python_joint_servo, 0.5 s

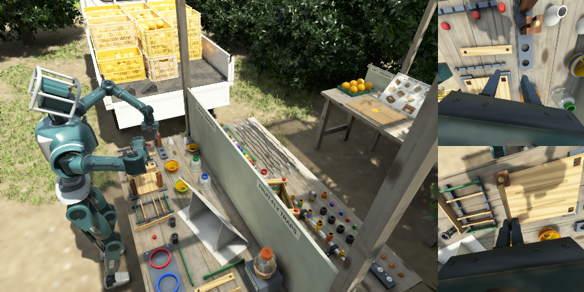R joints 98 36 -110 119 -92 73 -97, 367 -115 179, 0 0 -100, 1 100 0, 5. L joints 103 39 -121 94 -80 67 -60, 492 208 173, 0 -1 -100, 94 -34 0, 44. Torso joints 491. Base. Camera 268 -1409 1297, 33 72 -61, 91 -41 0
right.servo_j([1.706, 0.629, -1.925, 2.080, -1.605, 1.282, -1.697])
right.gripper.move(0.005)
left.servo_j([1.799, 0.678, -2.104, 1.633, -1.400, 1.173, -1.045])
left.gripper.move(0.044)
torso.move(0.491)
base.move(0.000, 0.000, 0.000)

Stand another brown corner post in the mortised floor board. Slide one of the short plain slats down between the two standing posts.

right.servo_j([1.705, 0.629, -1.927, 2.082, -1.607, 1.282, -1.696])
right.gripper.move(0.000)
left.servo_j([1.761, 0.717, -2.112, 1.339, -1.317, 1.207, -1.056])
